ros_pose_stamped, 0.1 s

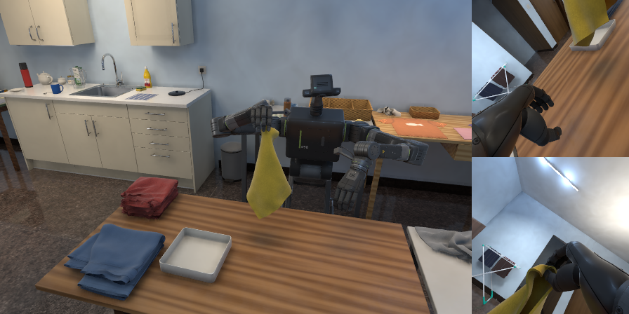R 646 -158 462, 85 16 -50, 49 10 87, 0, tips 17 45 121, 22 60 125, 4 58 124, -12 54 122, -27 57 109. L 627 130 183, 8 -4 -100, -88 46 -9, 44, tips 15 -17 124, 21 -76 125, 4 -77 125, -12 -77 122, -27 -79 110. Base. Camera 1676 8 843, -87 -24 -42, -25 97 -2
right_pose: {position: {x: 0.6457, y: -0.1581, z: 0.4618}, orientation: {x: 0.552, y: 0.668, z: 0.383, w: 0.320}}
right_gripper: {position: 0.0000}
right_thumb: {thumb_x: 0.0170, thumb_y: 0.0455, thumb_z: 0.1213}
right_index: {index_x: 0.0215, index_y: 0.0602, index_z: 0.1250}
right_middle: {middle_x: 0.0042, middle_y: 0.0579, middle_z: 0.1239}
right_ring: {ring_x: -0.0124, ring_y: 0.0544, ring_z: 0.1216}
right_little: {little_x: -0.0271, little_y: 0.0566, little_z: 0.1091}
left_pose: {position: {x: 0.6268, y: 0.1301, z: 0.1825}, orientation: {x: -0.518, y: 0.854, z: -0.039, w: 0.021}}
left_gripper: {position: 0.0440}
left_thumb: {thumb_x: 0.0146, thumb_y: -0.0174, thumb_z: 0.1243}
left_index: {index_x: 0.0212, index_y: -0.0761, index_z: 0.1253}
left_middle: {middle_x: 0.0037, middle_y: -0.0767, middle_z: 0.1251}
left_ring: {ring_x: -0.0125, ring_y: -0.0772, ring_z: 0.1220}
left_little: {little_x: -0.0271, little_y: -0.0785, little_z: 0.1096}
base: {forward: 0.0000, left: 0.0000, turn_left: 0.000}

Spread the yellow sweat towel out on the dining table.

right_pose: {position: {x: 0.6455, y: -0.1592, z: 0.4617}, orientation: {x: 0.552, y: 0.667, z: 0.384, w: 0.319}}
right_gripper: {position: 0.0001}
right_thumb: {thumb_x: 0.0177, thumb_y: 0.0596, thumb_z: 0.1148}
right_index: {index_x: 0.0206, index_y: 0.0476, index_z: 0.1207}
right_middle: {middle_x: 0.0045, middle_y: 0.0535, middle_z: 0.1220}
right_ring: {ring_x: -0.0125, ring_y: 0.0551, ring_z: 0.1216}
right_little: {little_x: -0.0270, little_y: 0.0566, little_z: 0.1091}
left_pose: {position: {x: 0.6267, y: 0.1292, z: 0.1828}, orientation: {x: -0.518, y: 0.854, z: -0.037, w: 0.023}}
left_gripper: {position: 0.0441}
left_thumb: {thumb_x: 0.0147, thumb_y: -0.0172, thumb_z: 0.1243}
left_index: {index_x: 0.0211, index_y: -0.0758, index_z: 0.1253}
left_middle: {middle_x: 0.0038, middle_y: -0.0768, middle_z: 0.1250}
left_ring: {ring_x: -0.0124, ring_y: -0.0774, ring_z: 0.1220}
left_little: {little_x: -0.0270, little_y: -0.0786, little_z: 0.1096}
base: {forward: -0.0010, left: 0.0187, turn_left: 0.002}
